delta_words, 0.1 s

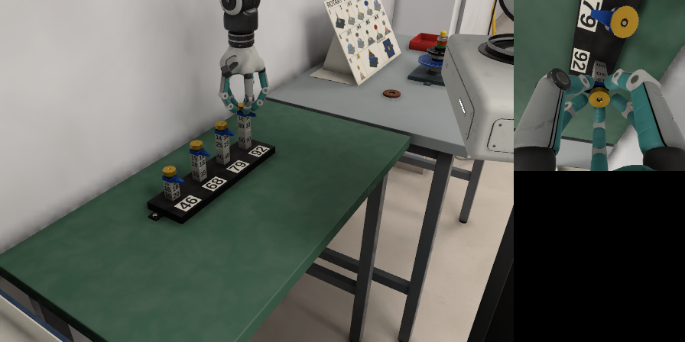R -42 461 1051, -1 100 0, -31 0 95, 34, tips 0 -24 146, 23 -8 146, 15 20 147, -15 20 147, -23 -8 147. Base. Camera 599, -1 53 85, 100 2 0

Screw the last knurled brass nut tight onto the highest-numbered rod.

R right 1 down 1 away 1 ccw 27 close 1t500500500i500500500m500500500r500499500l501500500 B500500500
